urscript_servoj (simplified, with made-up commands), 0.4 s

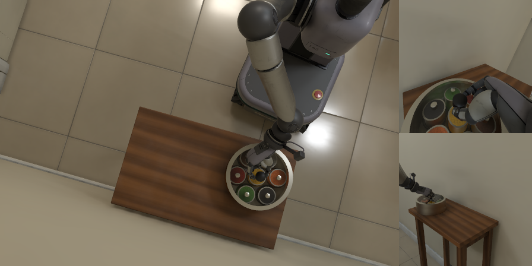R joints 146 11 37 118 69 51 -4, 540 -17 98, 52 40 -75, 60 -80 -1, 15, tips 12 20 104, 13 56 105, 6 38 52, -8 36 47. Torso joints 598. Base. Camera 631 -168 1388, -10 -4 -99, -41 91 0
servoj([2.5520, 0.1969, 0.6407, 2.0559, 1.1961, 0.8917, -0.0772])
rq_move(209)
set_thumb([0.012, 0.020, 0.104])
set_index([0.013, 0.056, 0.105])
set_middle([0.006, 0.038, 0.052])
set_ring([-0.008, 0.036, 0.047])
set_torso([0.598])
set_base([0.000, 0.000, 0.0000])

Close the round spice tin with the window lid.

servoj([2.5458, 0.1948, 0.6388, 2.0554, 1.1905, 0.8913, -0.0706])
rq_move(190)
set_thumb([0.013, 0.015, 0.104])
set_index([0.013, 0.061, 0.105])
set_middle([0.006, 0.037, 0.053])
set_ring([-0.008, 0.035, 0.048])
